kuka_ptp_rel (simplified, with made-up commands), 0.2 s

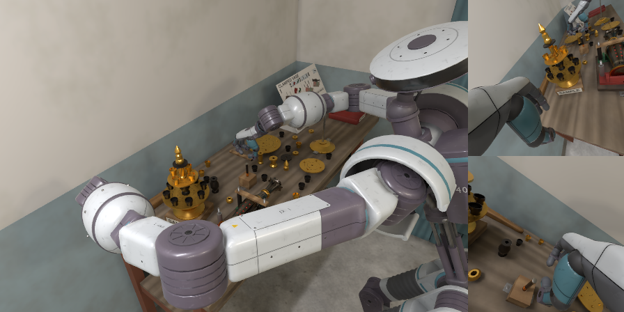R joints 95 42 -78 114 38 -83 74, 735 -90 146, 4 0 -100, 100 -6 4, 15, tips 24 33 133, 26 83 135, 9 54 93. L joints -42 111 54 84 129 -51 -53, 744 499 203, 0 0 -100, -64 76 0, 43, tips 21 -26 153, 30 -89 155, 5 -90 155. Torso joints 461. Base. Camera -60 870 983, 56 -62 -56, -77 -63 -7

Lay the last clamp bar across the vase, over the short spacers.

R: PTP_REL {A1 -0.23, A2 -1.21, A3 0.35, A4 -3.74, A5 -1.39, A6 -3.16, A7 4.36}
R: GRIP(15.2)
L: PTP_REL {A1 -0.01, A2 0.02, A3 0.01, A4 -0.05, A5 0.03, A6 -0.02, A7 -0.03}
L: GRIP(43.4)
